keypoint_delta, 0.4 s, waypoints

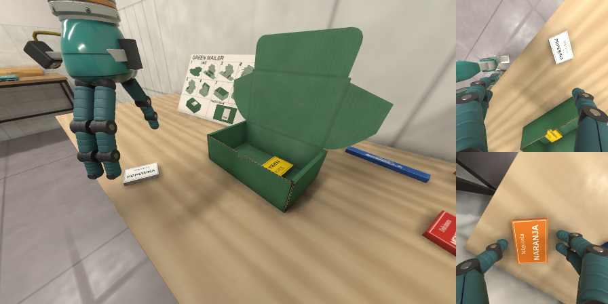R 630 253 269, -1 100 1, -100 -1 -1, 79, tips 0 -49 146, 12 47 147, -12 47 147. L -154 118 220, 0 100 -1, 1 1 100, 126, tips 0 75 145, 12 -74 147, -12 -74 147. Base. Head 0 33. Camera 271, 0 55 84, 100 0 0

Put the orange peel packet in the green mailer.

R500500501484500499515500500t500508500i500492500m500492500 L500500500500500495500500504t500500500i500500500m500500500 B500500500
